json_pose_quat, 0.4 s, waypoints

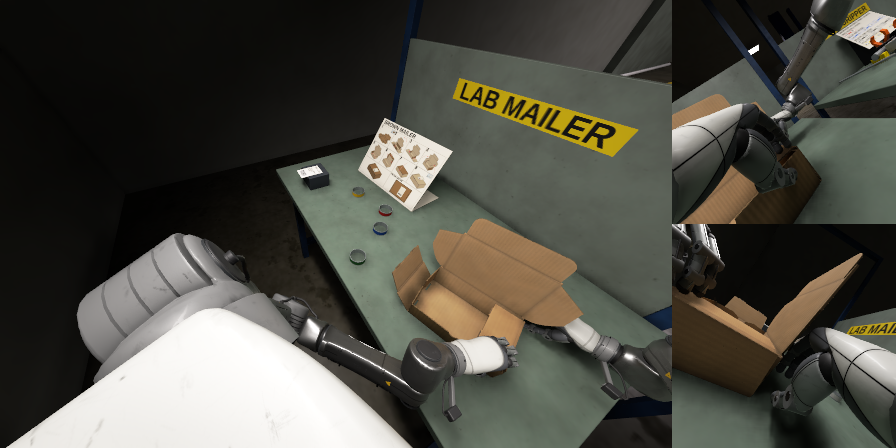R 681 -163 893, 7 62 -78, 18 76 62, 29, tips 15 28 134, 25 73 136, 6 74 135, -11 74 131. L 481 -132 928, 48 -35 -80, -65 48 -59, 31, tips 15 -27 134, 25 -75 136, 6 -74 135, -11 -75 131. Base. Camera 113 55 1565, 51 48 -72, 69 -73 0
{"right": {"position": [0.681, -0.163, 0.893], "rotation": [0.005, 0.098, 0.939, 0.329], "gripper": 0.029, "thumb": [0.015, 0.028, 0.134], "index": [0.025, 0.073, 0.136], "middle": [0.006, 0.074, 0.135], "ring": [-0.011, 0.074, 0.131]}, "left": {"position": [0.481, -0.132, 0.928], "rotation": [0.142, -0.428, 0.848, -0.278], "gripper": 0.031, "thumb": [0.015, -0.027, 0.134], "index": [0.025, -0.075, 0.136], "middle": [0.006, -0.074, 0.135], "ring": [-0.011, -0.075, 0.131]}, "base": [0.000, 0.000, 0.000]}

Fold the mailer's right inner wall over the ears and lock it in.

{"right": {"position": [0.670, -0.163, 0.892], "rotation": [0.004, 0.099, 0.939, 0.329], "thumb": [0.014, 0.028, 0.134], "index": [0.025, 0.074, 0.136]}, "left": {"position": [0.491, -0.130, 0.923], "rotation": [0.139, -0.430, 0.849, -0.274], "gripper": 0.032, "thumb": [0.014, -0.027, 0.134], "index": [0.025, -0.075, 0.135], "middle": [0.006, -0.073, 0.136], "ring": [-0.011, -0.076, 0.131]}, "base": [0.000, 0.000, 0.001]}
